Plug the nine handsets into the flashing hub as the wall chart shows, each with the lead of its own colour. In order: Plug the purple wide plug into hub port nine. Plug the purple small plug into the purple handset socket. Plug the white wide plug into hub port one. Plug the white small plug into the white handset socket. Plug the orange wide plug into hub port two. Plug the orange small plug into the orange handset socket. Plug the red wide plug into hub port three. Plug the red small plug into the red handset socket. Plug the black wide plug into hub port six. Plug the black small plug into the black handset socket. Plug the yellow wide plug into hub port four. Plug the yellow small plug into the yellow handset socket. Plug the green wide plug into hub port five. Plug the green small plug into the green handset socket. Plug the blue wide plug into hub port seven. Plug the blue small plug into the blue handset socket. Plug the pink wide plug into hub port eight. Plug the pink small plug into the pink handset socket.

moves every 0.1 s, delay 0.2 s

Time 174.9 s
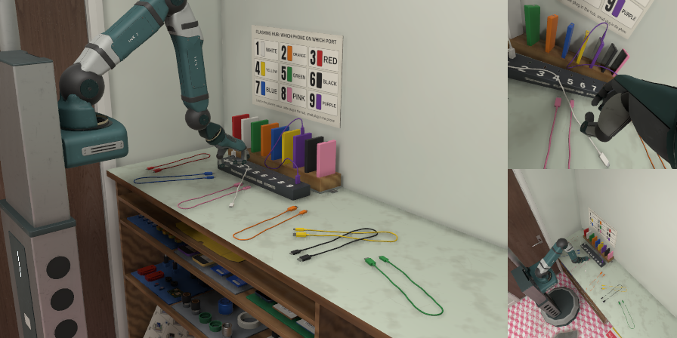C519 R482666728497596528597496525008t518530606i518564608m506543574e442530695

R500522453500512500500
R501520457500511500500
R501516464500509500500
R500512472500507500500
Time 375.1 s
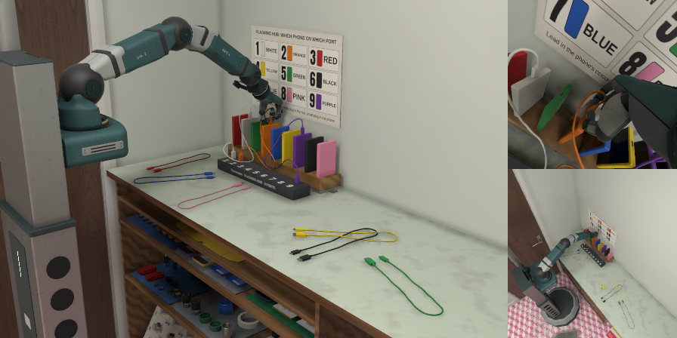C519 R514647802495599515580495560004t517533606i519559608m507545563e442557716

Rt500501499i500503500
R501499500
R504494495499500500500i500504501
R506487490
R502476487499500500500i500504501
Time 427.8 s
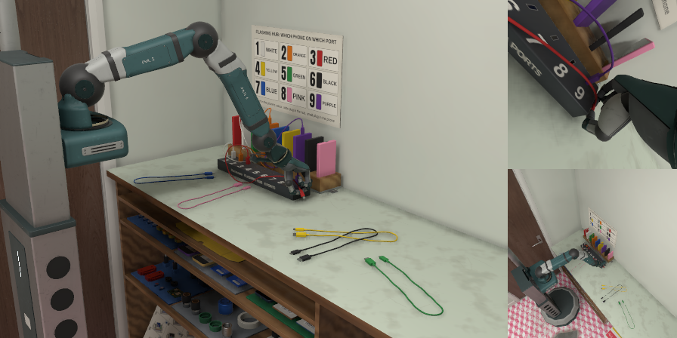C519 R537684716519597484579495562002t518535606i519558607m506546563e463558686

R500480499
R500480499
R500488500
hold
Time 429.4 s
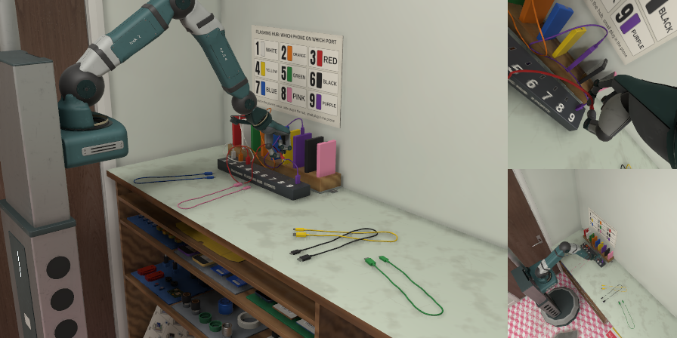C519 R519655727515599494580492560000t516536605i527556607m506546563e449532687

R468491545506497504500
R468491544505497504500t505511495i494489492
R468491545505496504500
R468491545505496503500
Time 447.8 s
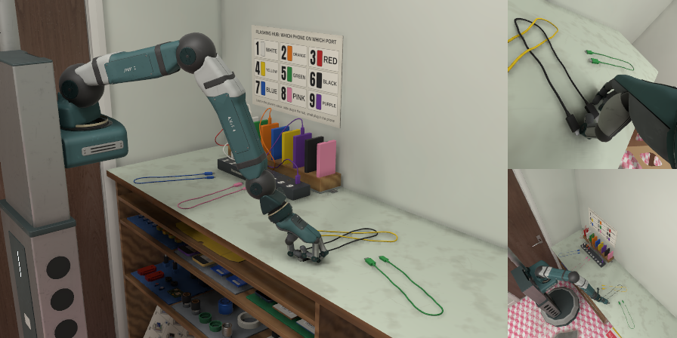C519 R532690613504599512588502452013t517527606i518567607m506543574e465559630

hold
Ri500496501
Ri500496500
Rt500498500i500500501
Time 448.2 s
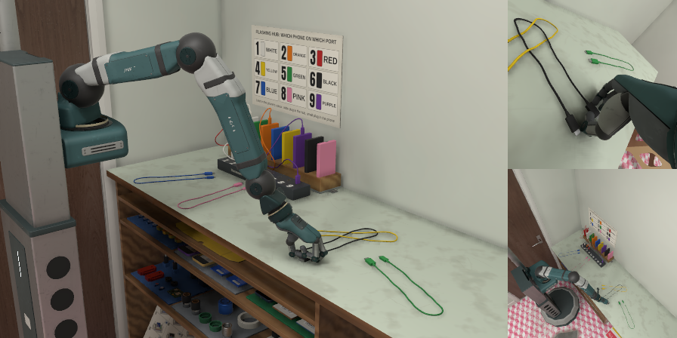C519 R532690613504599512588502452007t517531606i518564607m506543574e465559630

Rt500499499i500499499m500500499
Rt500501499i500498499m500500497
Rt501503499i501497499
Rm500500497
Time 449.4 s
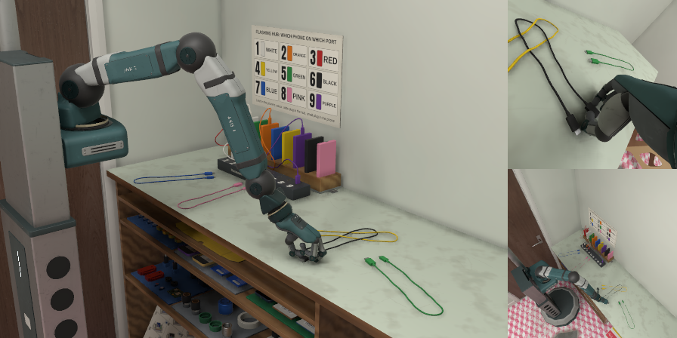C519 R532690614504599512588503452005t517532606i518561607m507543566e465559630

hold
Rt500502500i500497499m500501500
R500499500t500501500m500500502
Ri500498499m500500503
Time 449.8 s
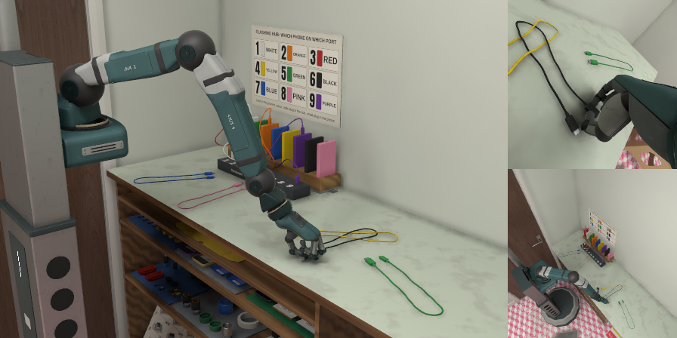C519 R532689614504599512588503452005t517532606i518561608m506544564e465558631

hold
hold
R501486501t501503498i501496498
R501470502t501504498m500500498
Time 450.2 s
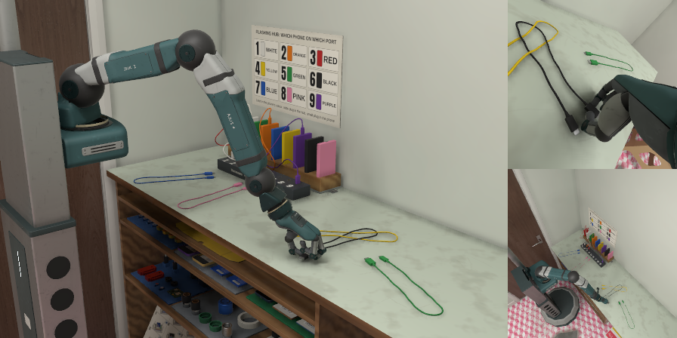C519 R532689614504599512588503452005t517532607i518561608m506544567e465558631

R501461503500499500500t501505498i501495498m500500497
R502458505499498500500t501504498
R504455507499496500500m500501498
R505453508498496500500t501505498i501495497
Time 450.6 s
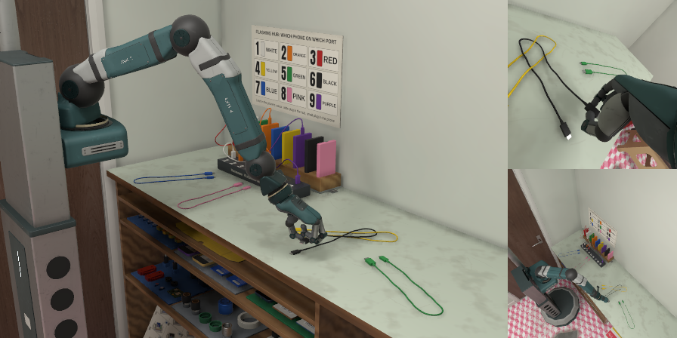C519 R532676614504599512588502453005t517533606i518560608m507544565e462549632

R505451509498495500500m500501499
R505450510498495501500i501494497m500500499
R505449511498495501500t501506497i501493497
R505449510498495500500t501507497
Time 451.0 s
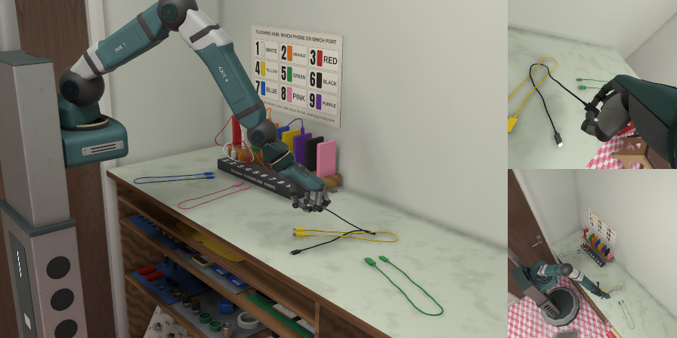C519 R535652618504600509591500459005t518533606i518560607m506545563e452531637

R505449509498495500500t501506497
R504449508498495500500t501505498i501495497
R504449507498496500500t501504498
R503449506499497500500i501496498
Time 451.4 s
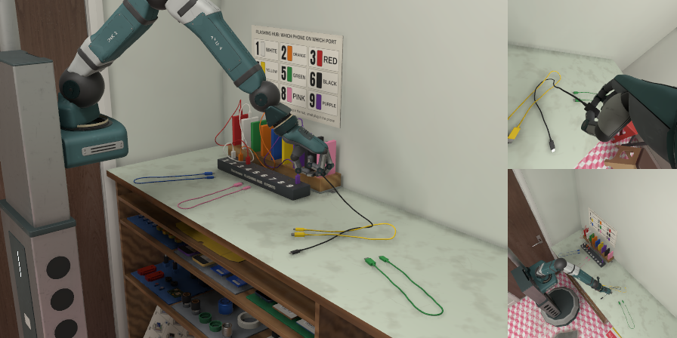C519 R536633621503600506594499465005t517533606i518560608m507545563e445522641

R503449505499498500500
R503449505499498501500
R503448505499497501500t500503499
R503448505499497500500t500504498
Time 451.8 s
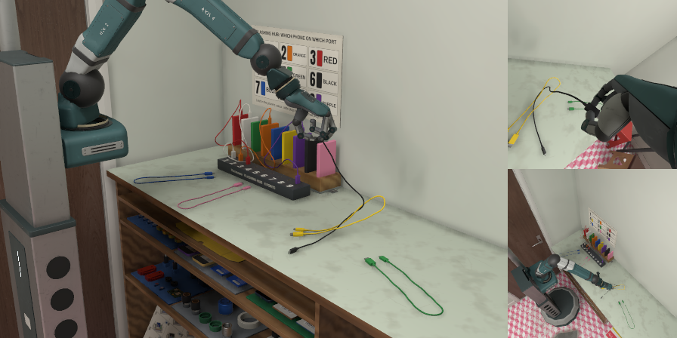C519 R538608624503600504595498470005t518533606i519560608m507545563e433512645

R502449505499498500500t500503499
R502449505499498500500
R503449505499497500500
R503448505499497500500
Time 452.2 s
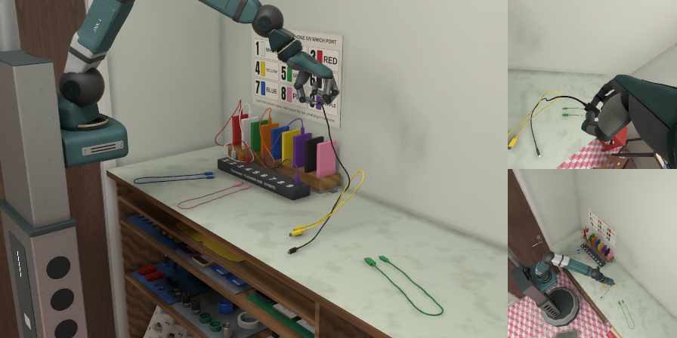C519 R538589625503600503596498473005t517533606i519560608m507545563e427508647

R503449504499498500500
R502450504499498500500
R502455504499498500500
R502460504499498500500
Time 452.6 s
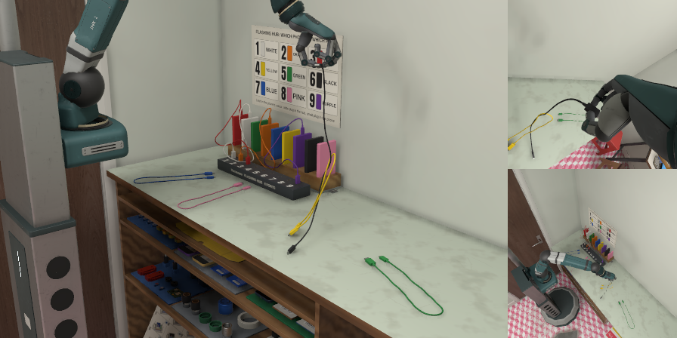C519 R539564627503600501597497477005t517533606i519560608m507545563e422506649

R502468503499498500500
R502476503
R501487502t501504499i500495498
hold
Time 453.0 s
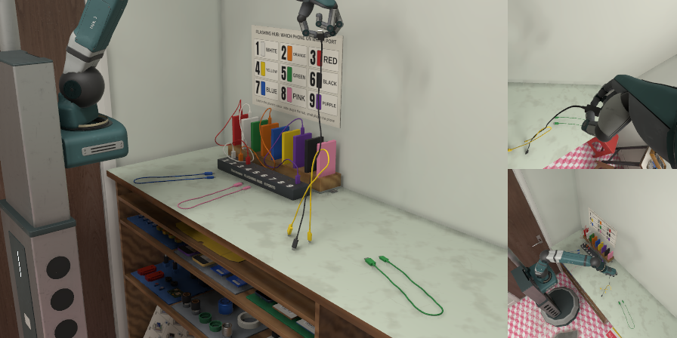C519 R540551628504600499598496480005t517533606i519560608m507545563e422506649

R500500500
hold
hold
hold
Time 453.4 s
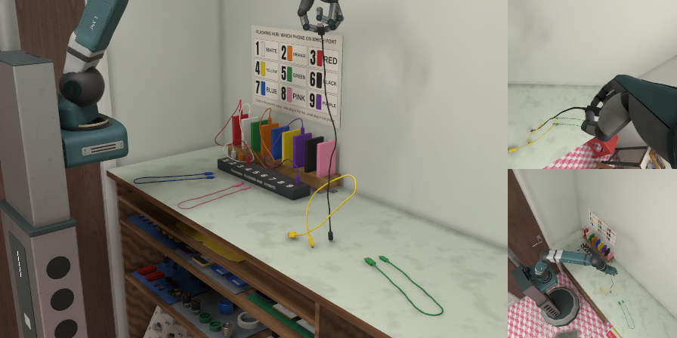C519 R540548629503600499598496480005t518533607i518560608m507545563e423506649

hold
hold
hold
hold
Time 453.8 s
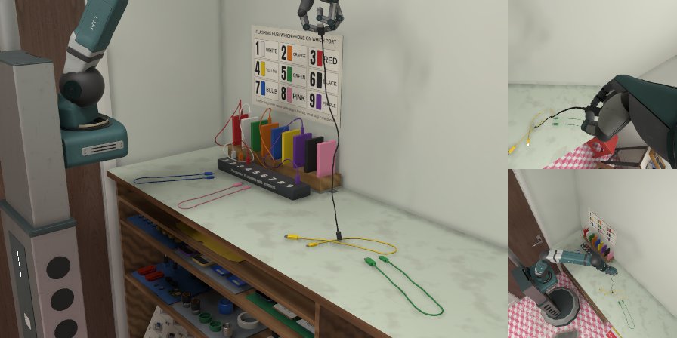C519 R540549629503600499598497480005t518533607i518560608m507545563e423506649

hold
hold
hold
hold
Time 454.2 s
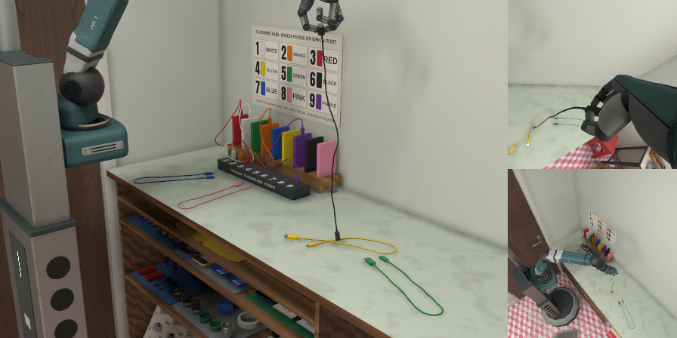C519 R540549629503600499598497480005t518533607i518560608m507545563e423506649

hold
hold
hold
hold
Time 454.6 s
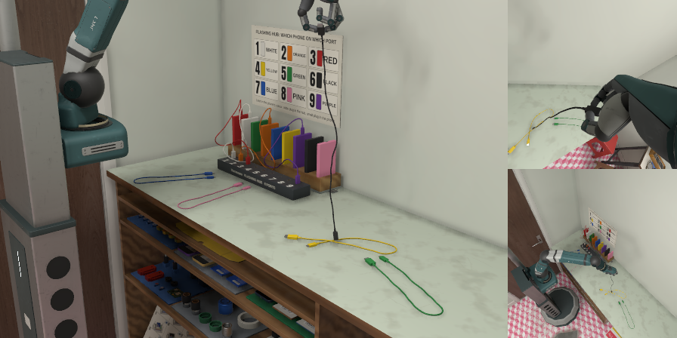C519 R540549629503600499598497480005t518533607i518560608m507545563e423506649

hold
hold
hold
hold
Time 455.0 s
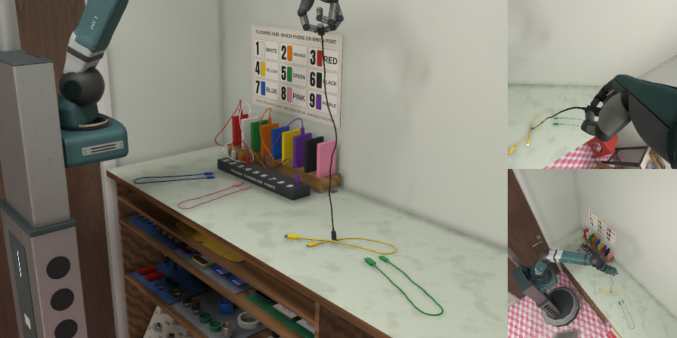C519 R540549629503600499598497480005t518533607i518560608m507545563e423506649

hold
hold
hold
hold
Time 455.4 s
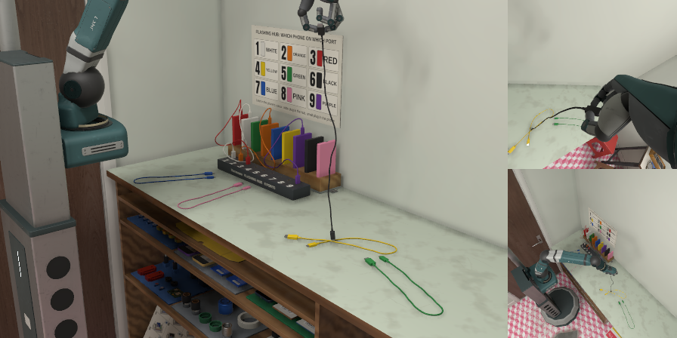C519 R540549629503600499598497480005t518533607i518560608m507545563e423506649

hold
hold
hold
hold
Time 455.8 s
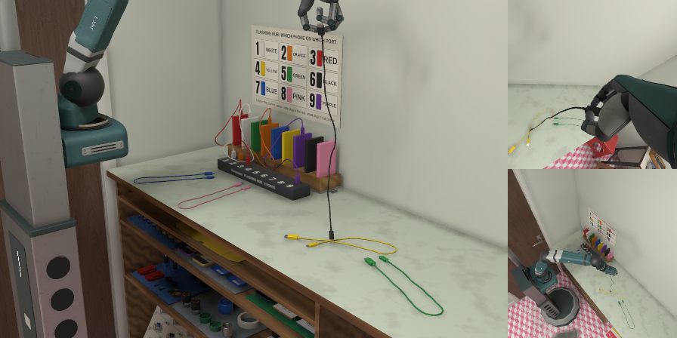C519 R540549629503600499598497480005t518533607i518560608m507545563e423506649

hold
hold
R500490500
R499480502500499500500
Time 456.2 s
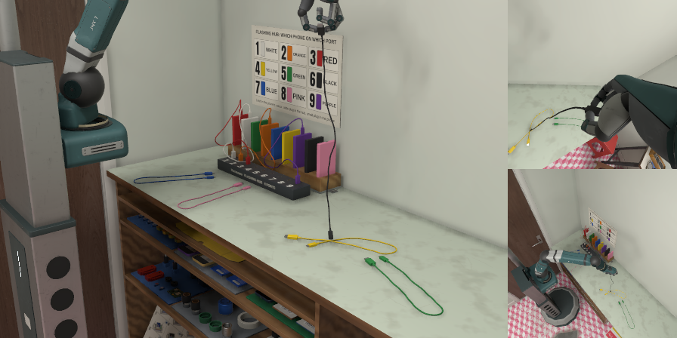C519 R540549629503600499598497480005t518533607i518560608m507545563e423506649

R497477509499497500500
R494481519498494500500
R490490530497491500500
R487498538496488500500
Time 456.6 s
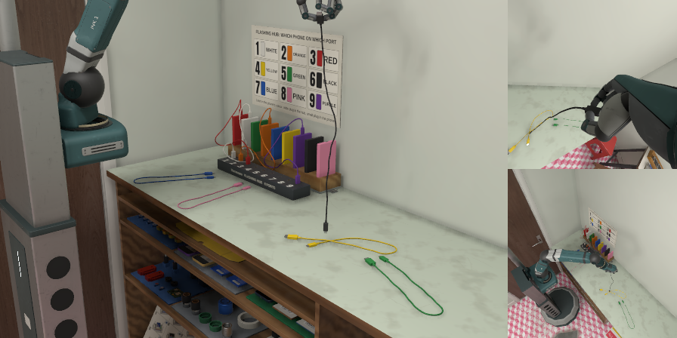C519 R539540633503600498599496484005t518533607i518559608m507545563e422505650

R486502541496487500500
R486502543496487500500t500505498i501495497
R486502543496487500500t500506497i501494496
R486502544496486501500t500507497i501493496
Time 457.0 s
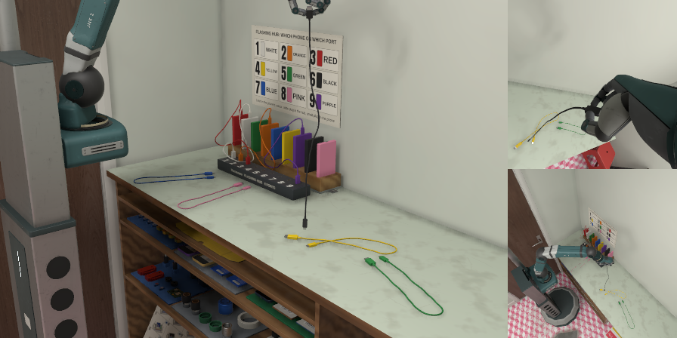C519 R533540649505600492600495503005t518533607i518559608m507545563e414502655

R486502543496486500500t501508496i502492496
R487503540496487500500t501509496i502491495
R489502534497489500500t501510495i502490495
R492501527498492500500
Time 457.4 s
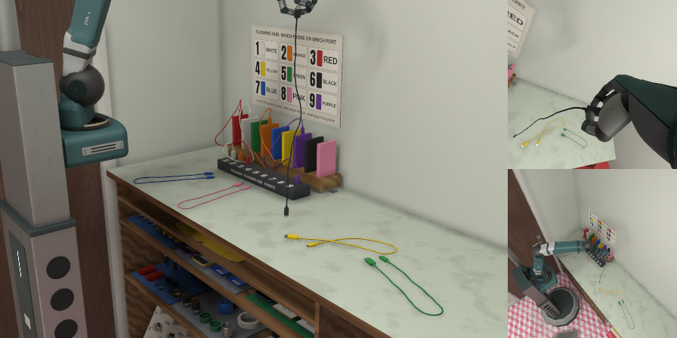C519 R527541665507599487597496523005t517533607i519559608m507545563e408500658

R495501517499495500500
hold
hold
hold
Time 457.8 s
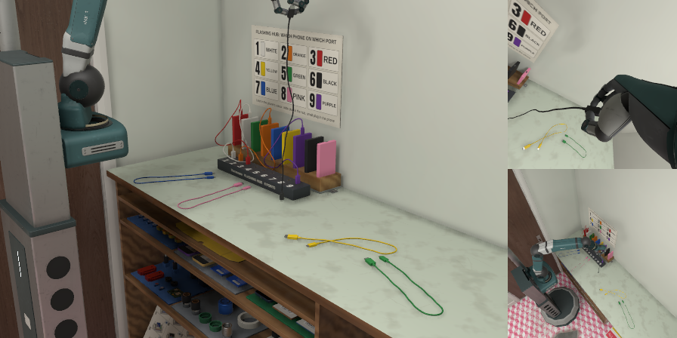C519 R525542673508598485595497531005t517533607i518559608m507545563e406500659

hold
hold
hold
R501499501
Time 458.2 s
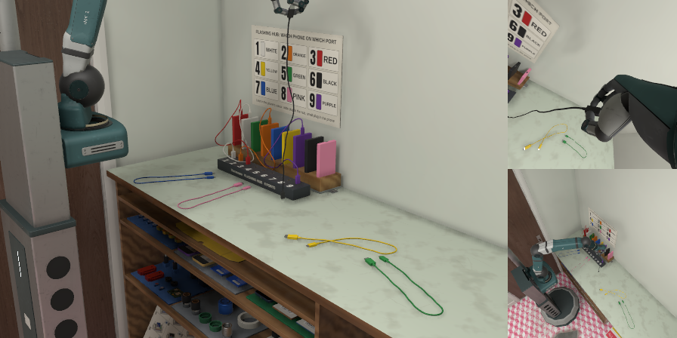C519 R525542673508599485595497531005t517533607i518559608m507545563e406500659

hold
R500500500
hold
hold
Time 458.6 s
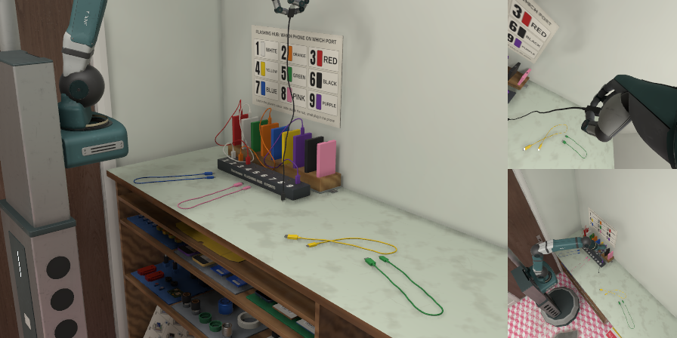C519 R525542673508599485595497531005t517533607i518559608m507545563e407500659

hold
hold
hold
hold
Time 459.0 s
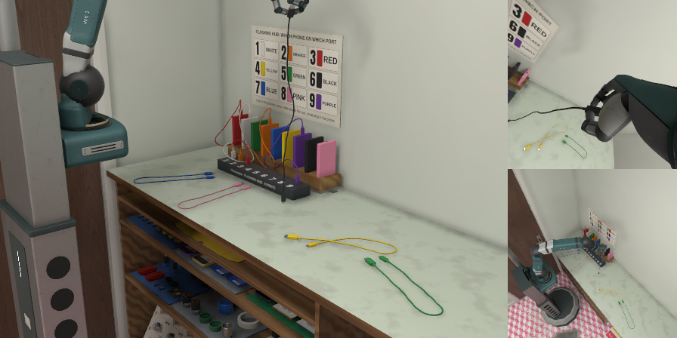C519 R525542673508599485595497531005t517533607i518559608m507545563e407500659

hold
hold
hold
hold
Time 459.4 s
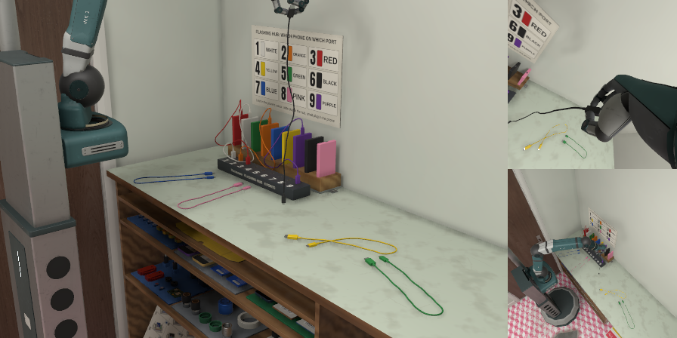C519 R525542673508599485595497531005t517533607i518559608m507545563e406500659

hold
hold
hold
hold
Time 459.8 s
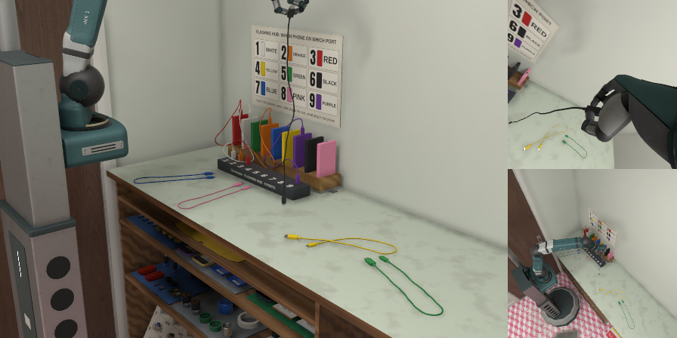C519 R525542673508599485595497531005t517533607i518559608m507545563e407500659

hold
hold
hold
hold
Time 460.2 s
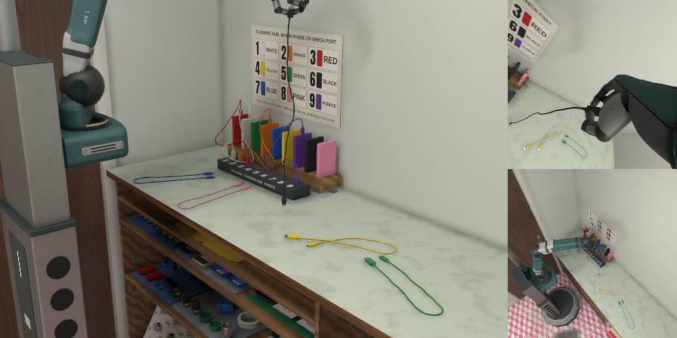C519 R525542673508599485595497531005t517533607i518559608m507545563e407500659

hold
hold
hold
hold
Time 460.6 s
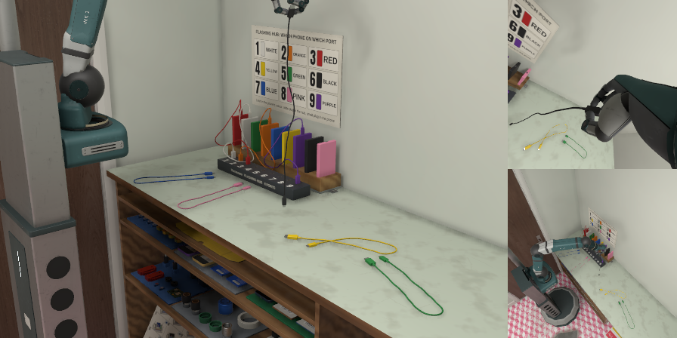C519 R525542673508599485595497531005t517533607i518559608m507545563e407500659

hold
hold
hold
hold
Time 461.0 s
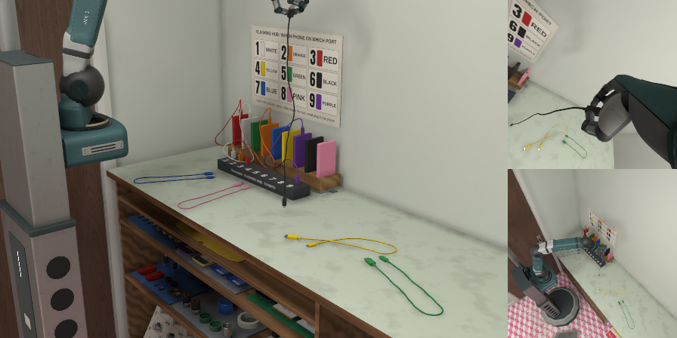C519 R525542673508599485595497531005t517533607i518559608m507545563e407500659

hold
hold
hold
hold
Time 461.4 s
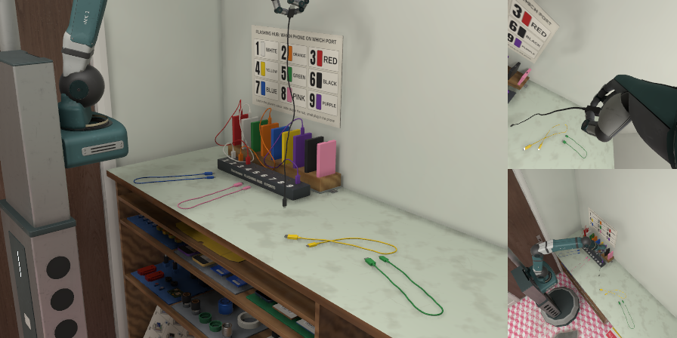C519 R525542673508599485595497531005t517533607i518559608m507545563e407500659

hold
hold
hold
hold
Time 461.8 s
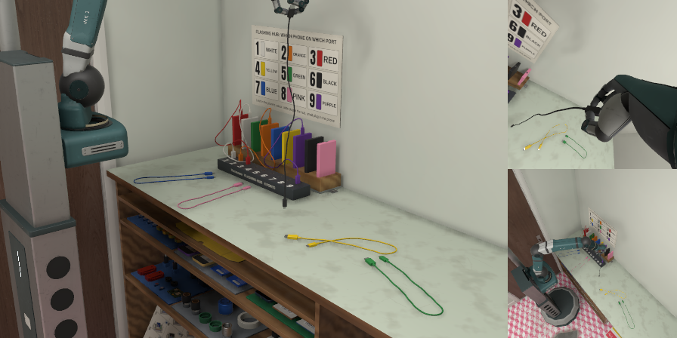C519 R525542673508599485595497531005t517533607i518559608m507545563e407500659

hold
hold
hold
hold
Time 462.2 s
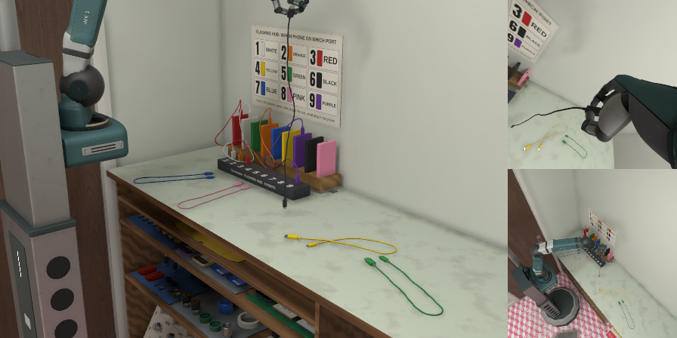C519 R525542673508599485595497531005t517533607i518559608m507545563e407500659

hold
hold
hold
hold
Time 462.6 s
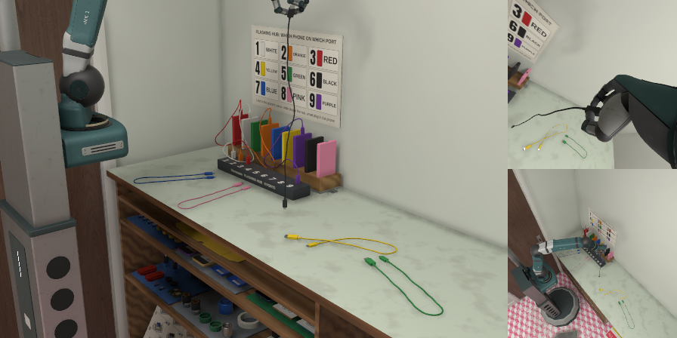C519 R525542673508599485595497531005t517533607i518559608m507545563e407500659

hold
hold
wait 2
R495510510500498500500
R491520521500496500500
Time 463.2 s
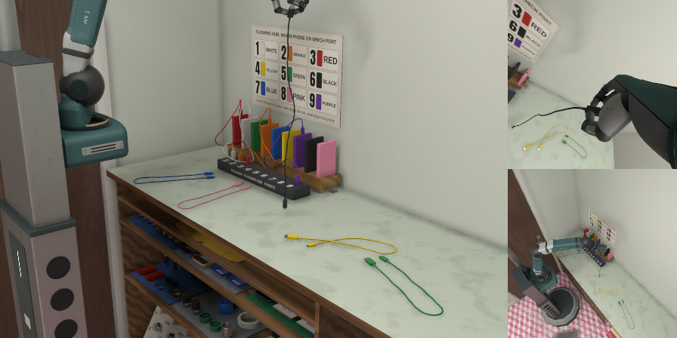C519 R525542673508599485595497531005t517533607i518559608m507545563e407500659

R487524529501495500500
R485523534501494500500
R483519538502494501500
R481516543503494501500
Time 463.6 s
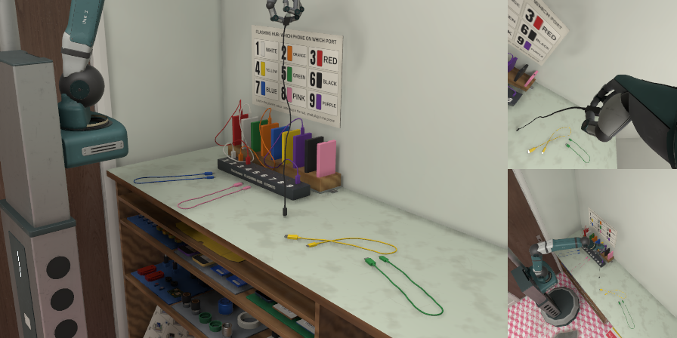C519 R521550682509599486593496537005t517533607i518559608m507545563e403499659

R480514546503493501500
R480513546503493501500
R480513546503493502500
R480513546503493502500
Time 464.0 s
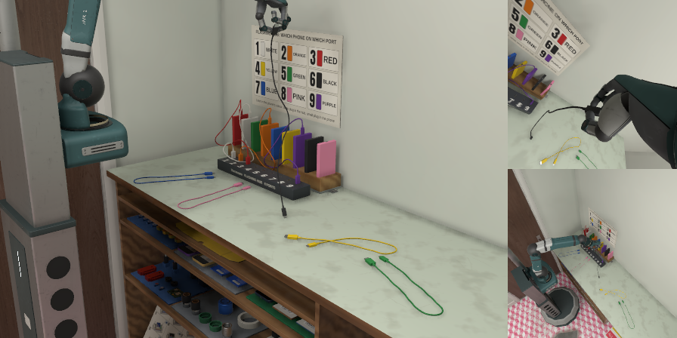C519 R513557700509599490589496546005t517533607i518559608m507545563e400499661

R479514547503493502500
R479515547503494502500
R480519546503494502500
R480523544503494502500
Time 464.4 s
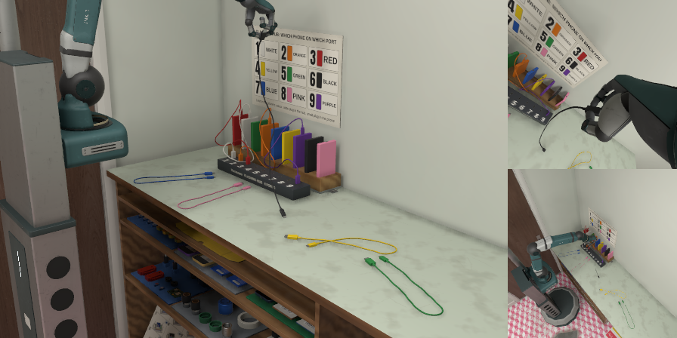C519 R504563719508600495584496554004t517533607i518559608m507545563e400499663

R481529542503494502500
R482536539502494501500
R484540536502495501500
R485542533502496501500
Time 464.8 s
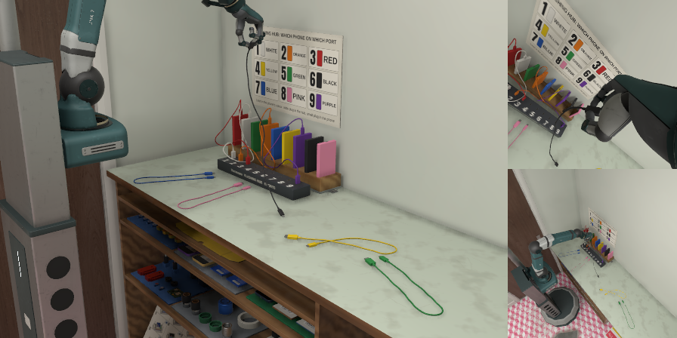C519 R497572734505600498580497560004t517533607i518559608m507545563e402500667

R490545528502496501500
R497548520501497500500
R509549505500499499500
R520546492499501498500
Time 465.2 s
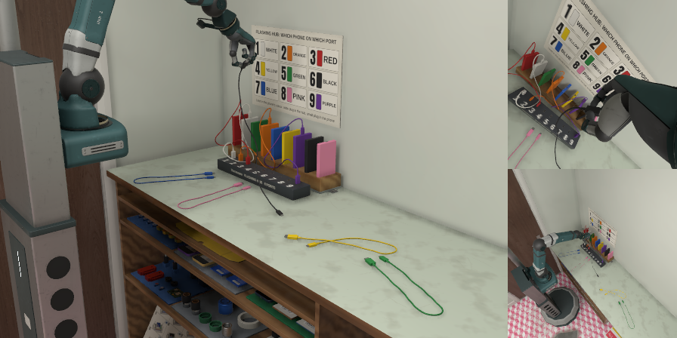C519 R492590748504600501575497566004t517533607i518559608m507545563e408502674

R527542482498502497500
R529539476497502496500
R531538474497502496500
R531537474497502496500
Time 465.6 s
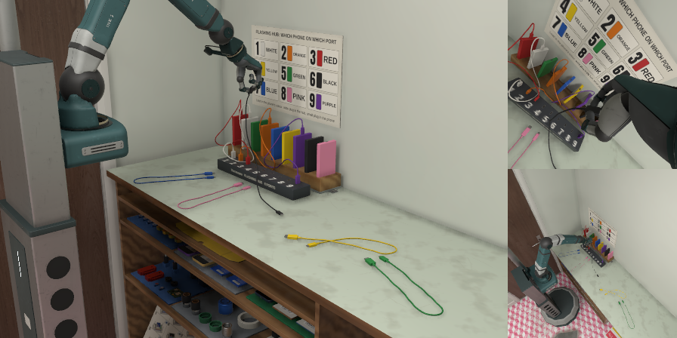C519 R499610746506600499575496566004t517533607i518559608m507545563e419508681

R532537474497502497500
R532537474497502497500
R531538474497502497500
R531537474497501496500
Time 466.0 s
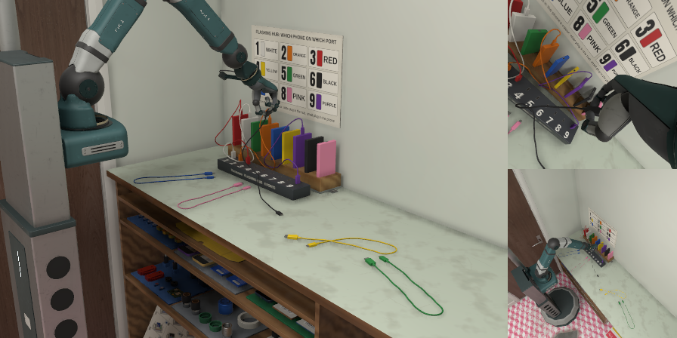C519 R512626736511599494577495564004t517533607i518559608m507545563e431515683

R531537474496501496500
R531538474496501497500
R528541477497501497500
R522545481498501498500
